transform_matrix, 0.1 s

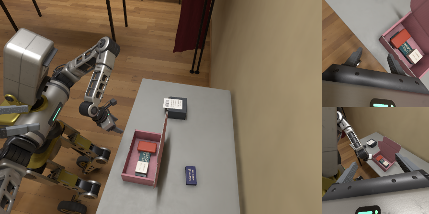R 193 -171 507, 65 60 -46, 74 -63 23, 110. L 346 69 151, 40 27 -88, 56 -83 0, 73. Base. Camera 597 -470 977, -5 64 -77, 99 11 3
right matrix: 0.148 0.743 0.653 0.193 0.491 -0.628 0.603 -0.171 0.858 0.232 -0.458 0.507; gripper: 0.110
left matrix: 0.725 0.561 0.399 0.346 0.492 -0.828 0.270 0.069 0.482 0.001 -0.876 0.151; gripper: 0.073
base: 0.000 0.000 0.000

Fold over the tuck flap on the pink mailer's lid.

right matrix: 0.148 0.743 0.653 0.193 0.492 -0.628 0.603 -0.171 0.858 0.231 -0.458 0.507
left matrix: 0.725 0.560 0.400 0.345 0.492 -0.828 0.269 0.069 0.482 0.002 -0.876 0.151
base: 0.000 0.000 -0.043
